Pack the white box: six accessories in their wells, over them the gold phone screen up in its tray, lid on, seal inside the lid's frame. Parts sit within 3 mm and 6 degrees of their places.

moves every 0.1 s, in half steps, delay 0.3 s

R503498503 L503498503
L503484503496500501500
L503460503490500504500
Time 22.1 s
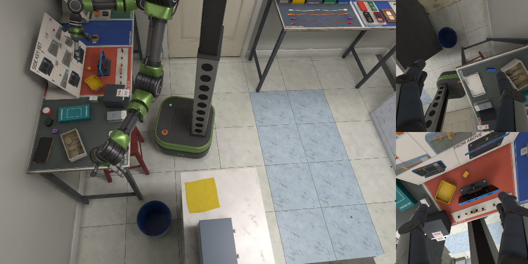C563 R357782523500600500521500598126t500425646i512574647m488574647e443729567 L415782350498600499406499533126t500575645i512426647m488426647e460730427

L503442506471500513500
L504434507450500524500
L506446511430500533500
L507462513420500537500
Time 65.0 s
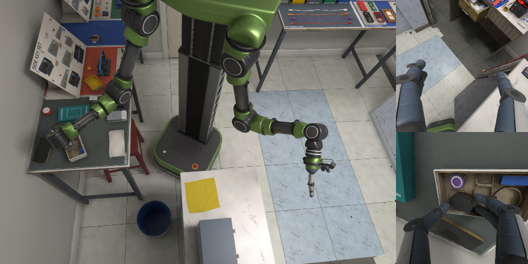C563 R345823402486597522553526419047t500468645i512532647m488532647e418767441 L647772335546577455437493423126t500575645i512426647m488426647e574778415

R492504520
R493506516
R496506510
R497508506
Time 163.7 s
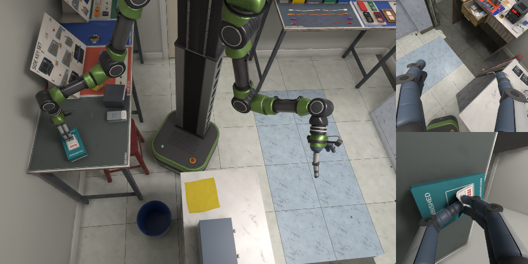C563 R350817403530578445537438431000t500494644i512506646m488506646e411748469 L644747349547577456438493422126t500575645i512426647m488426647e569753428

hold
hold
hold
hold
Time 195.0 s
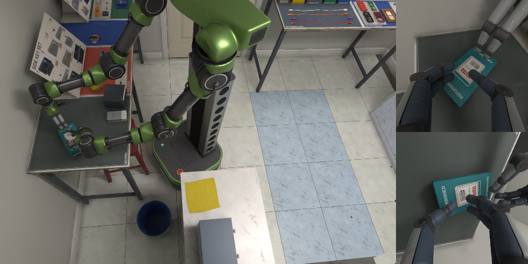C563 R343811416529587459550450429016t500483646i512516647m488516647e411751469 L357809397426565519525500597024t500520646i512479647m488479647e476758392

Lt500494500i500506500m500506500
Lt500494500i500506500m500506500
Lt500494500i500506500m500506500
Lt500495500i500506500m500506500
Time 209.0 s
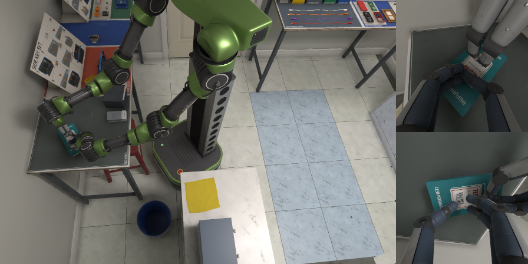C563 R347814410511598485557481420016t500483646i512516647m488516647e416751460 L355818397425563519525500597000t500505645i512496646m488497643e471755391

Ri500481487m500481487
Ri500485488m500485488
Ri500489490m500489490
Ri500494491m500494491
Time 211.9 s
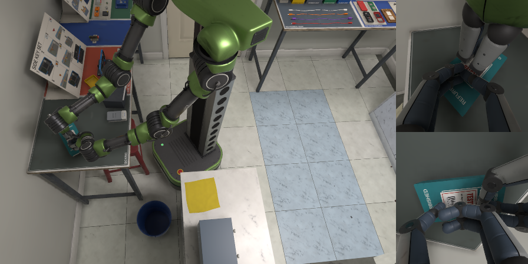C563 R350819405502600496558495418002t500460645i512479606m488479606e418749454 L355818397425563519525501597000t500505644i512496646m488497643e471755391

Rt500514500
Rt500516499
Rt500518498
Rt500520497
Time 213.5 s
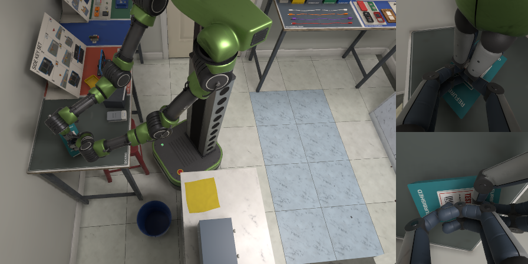C563 R351818403506599490558489419000t500471644i512479606m488479606e418750456 L355818397425563519525500597000t500506644i512496646m488498643e471755391

R493498516463500472500t500481499
R490502519461500471500t500489499
R490506519461500471500t500494499
R493508516463500472500
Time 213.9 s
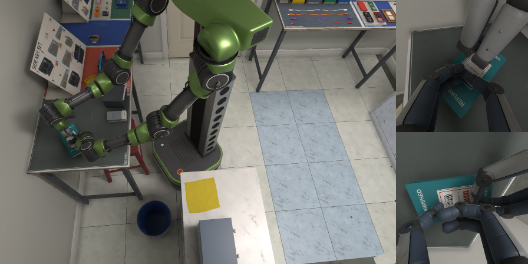C563 R350815404518595474555469423008t500454646i512479606m488479606e416751461 L355818397425563519525500597000t500506644i512496646m488498643e471754391

R497510511473500479500t500494500
hold
hold
hold
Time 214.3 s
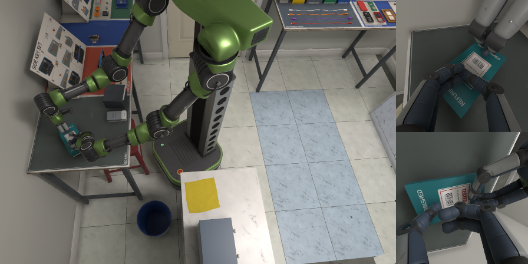C563 R349814406528587460551451429009t500453645i512479606m488479606e413751465 L355818397425563519525500597000t500506644i512496646m488497644e471754391

hold
hold
R501512504
R499510510
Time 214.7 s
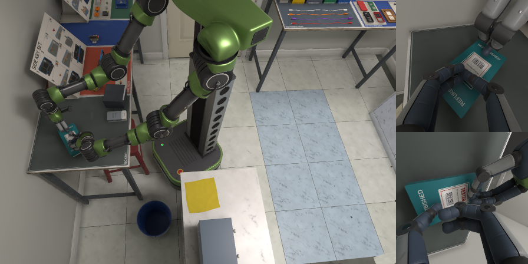C563 R348813407531583454549445432008t500454645i512479606m488479606e412751466 L355818397425563519525500597000t500506644i512496646m488497644e471754391

R496510513
R495508514
R496508510
R500508506
R506508500
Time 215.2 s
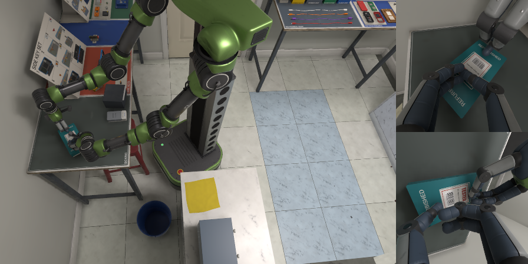C563 R348813408532583454548444433006t500456646i512479606m488479606e412751467 L355818397425563519525500597000t500506644i512496646m488498643e471754391

R507508496t500490500
R508508494
R508510494
R508510494
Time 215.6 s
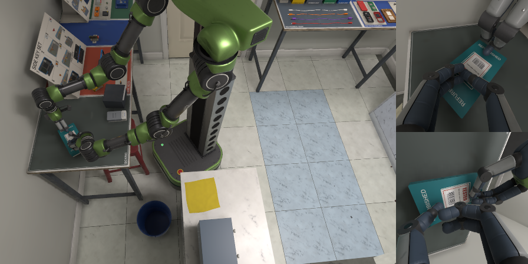C563 R348813408532583453548444433006t500456646i512479606m488479606e411751467 L355818397425563519525500597000t500506644i512496646m488498643e471754391

Rt500492500
Lt500499500
hold
Rt500493500
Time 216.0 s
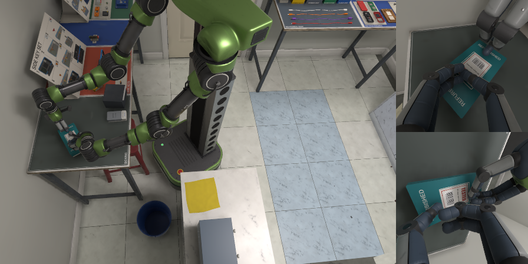C563 R348813407532583454548444433009t500453645i512479606m488479606e412751467 L355818397425563519525500597000t500506644i512496646m488498643e471754391

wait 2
L507510504
L510502504
L511496503
L511490500
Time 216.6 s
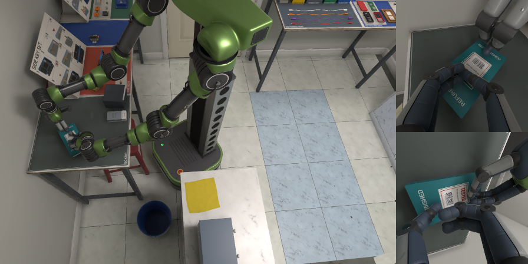C563 R348813407531583454548444432009t500452645i512479606m488479606e412751466 L355818397425563519525500597000t500506645i512496646m488498643e471754391

L510492496
L507494493
R504508501 L504500493
R503504503 L504506496t500498500
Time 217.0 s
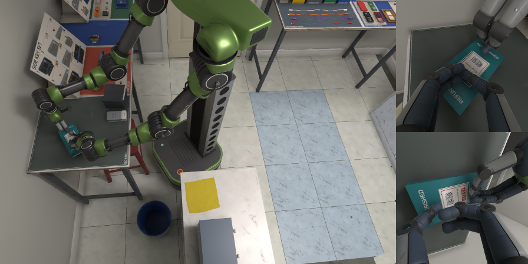C563 R348813407532583454548444432009t500453645i512479606m488479606e412751467 L356817397426564519525500597000t500506644i512496646m488495646e473756391

R503502503 L501508499
R503500503t500493500 L500508500
R506500500t500492499 Lm500501500
R510502496
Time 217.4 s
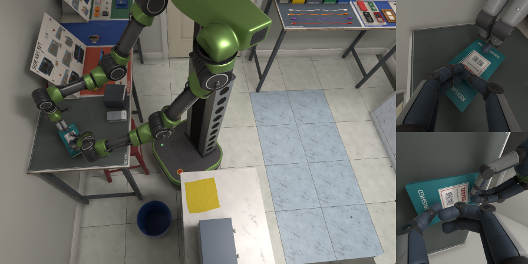C563 R348813407532583454548444432009t500453645i512479606m488479606e412751467 L357817396426564519525500597000t500505645i512496646m488495646e474756391

R510502493t500492499 Lt500498499
R511504491
R511506491t500493499
R511506491
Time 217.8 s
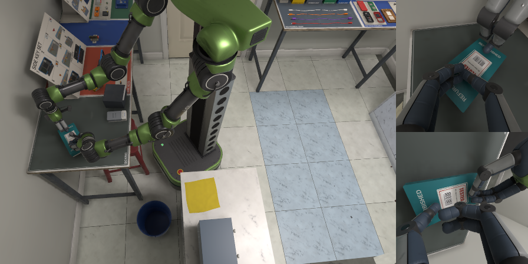C563 R349812407532582453548443433013t500449645i512479606m488479606e412751467 L357818396425564519525500597000t500505645i512496646m488496645e473756391

Rt500494499
R508508494t500494499 L500506503
Rt500494499
Rt500493499
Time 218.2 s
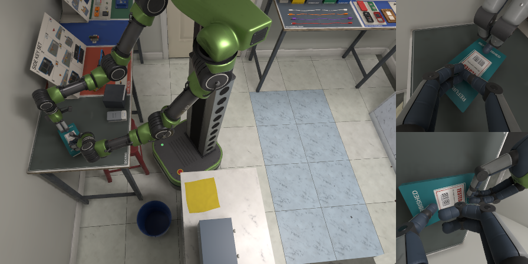C563 R349812405532583454548444433018t500444644i512479606m488479606e413751466 L357818396425564519525500597000t500505645i512496646m488496645e473756391

hold
Rt500493499 Lt500498499m500501500
Rt500493499
Rt500492499
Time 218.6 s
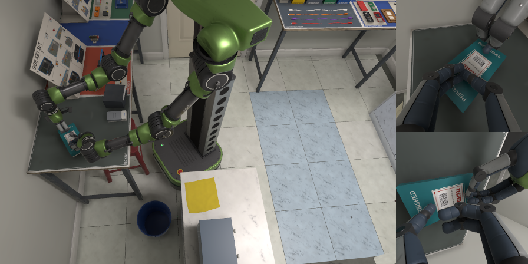C563 R350812405532583454548444432020t500442643i512479606m488479606e413751466 L357818396425564519525500597000t500505645i512496646m488496645e473756391

hold
Rt500492498
R504508501t500510502i500511521m500511521 Lt500497499
R499498507t500518502i500536540m500536540
R495488511499500499500t500518503
R492478511500500500500t500515501
R493474513501500501500t500512500
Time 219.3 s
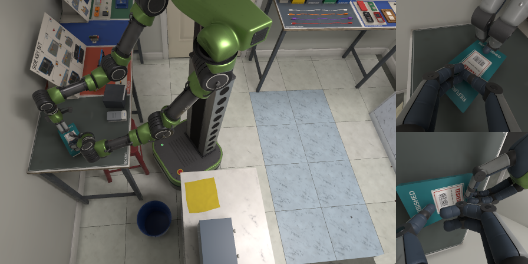C563 R350812405532583454548444432022t500443643i512482616m488482616e413751466 L357818396425564519525500597000t500504645i512496646m488496645e473756391

R493482513504500504500t500512500
R493490516506500506500t500512500
R490496516509500505500t500512500
R490498516510500507500t500512500
